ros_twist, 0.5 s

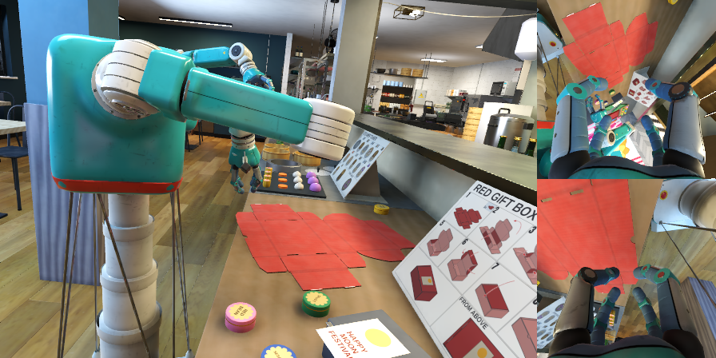R 304 -32 921, 21 24 -95, -58 81 7, 30, tips 0 -22 123, 22 0 123, 0 22 123, -22 0 123. L 424 281 1143, 34 -61 -72, 89 46 3, 69, tips 0 41 123, 41 0 123, 0 -41 123, -41 0 123. Base. Camera 87 -877 1180, 30 92 -26, 95 -29 10

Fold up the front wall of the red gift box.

right_twist: {linear: {x: 0.000, y: 0.000, z: 0.000}, angular: {x: 0.00, y: 0.00, z: 0.00}}
right_gripper: {position: 0.030}
right_thumb: {thumb_x: 0.000, thumb_y: 0.000, thumb_z: 0.000}
right_index: {index_x: 0.000, index_y: 0.000, index_z: 0.000}
right_middle: {middle_x: 0.000, middle_y: 0.000, middle_z: 0.000}
right_ring: {ring_x: 0.000, ring_y: 0.000, ring_z: 0.000}
left_twist: {linear: {x: -0.014, y: -0.166, z: -0.059}, angular: {x: -0.11, y: 0.42, z: -0.05}}
left_gripper: {position: 0.069}
left_thumb: {thumb_x: 0.000, thumb_y: 0.000, thumb_z: 0.000}
left_index: {index_x: 0.000, index_y: 0.000, index_z: 0.000}
left_middle: {middle_x: 0.000, middle_y: 0.000, middle_z: 0.000}
left_ring: {ring_x: 0.000, ring_y: 0.000, ring_z: 0.000}
cmd_vel: {linear: {x: 0.000, y: 0.000}, angular: {z: 0.000}}
